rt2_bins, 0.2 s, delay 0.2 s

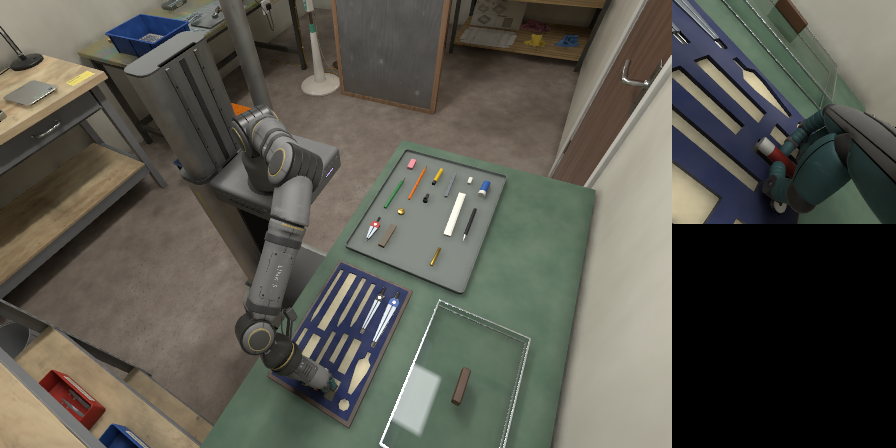R 438 -393 13, 0 0 -100, 100 -3 0, 2, tips 15 28 91, 15 48 92, 5 37 55. Base. Camera 628 -493 799, -37 49 -79, 87 49 -11

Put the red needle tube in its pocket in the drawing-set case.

0 128 128 128 128 128 128 233 128 125 128 128 129 128 128 128 128 128 128 128
